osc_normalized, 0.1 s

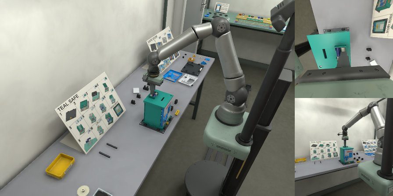R 489 133 215, 0 0 -100, 100 0 0, 0. Camera 50 1105 989, 35 -71 -61, -89 -46 3

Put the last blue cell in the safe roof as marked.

[0.000, -0.001, 0.023, 0.000, 0.000, 0.000, 1.00]
